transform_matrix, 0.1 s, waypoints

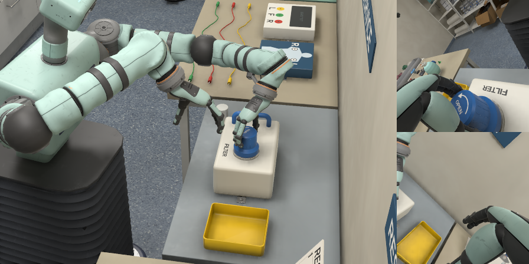R 540 -163 335, 0 0 -100, 100 9 0, 81, tips 13 -10 103, 18 89 104, 3 90 105. L 598 58 154, 0 -1 -100, 36 93 -1, 62, tips 13 -2 105, 18 -76 105, 4 -76 105. Base. Camera 896 -1145 1091, -27 75 -60, 95 33 -2
right matrix: -0.092 0.996 0.000 0.540 0.996 0.092 -0.002 -0.163 -0.002 0.000 -1.000 0.335; gripper: 0.081; thumb: 0.013 -0.010 0.103; index: 0.018 0.089 0.104; middle: 0.003 0.090 0.105
left matrix: -0.932 0.362 -0.004 0.598 0.362 0.932 -0.005 0.058 0.002 -0.006 -1.000 0.154; gripper: 0.062; thumb: 0.013 -0.002 0.105; index: 0.018 -0.076 0.105; middle: 0.004 -0.076 0.105
base: 0.000 0.000 0.000

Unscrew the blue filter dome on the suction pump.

right matrix: -0.088 0.996 -0.002 0.541 0.996 0.088 -0.002 -0.164 -0.002 -0.002 -1.000 0.334
left matrix: -0.802 0.597 -0.001 0.598 0.597 0.802 -0.001 0.057 0.001 -0.001 -1.000 0.154; gripper: 0.043; thumb: 0.013 -0.012 0.105; index: 0.018 -0.069 0.105; middle: 0.004 -0.069 0.105
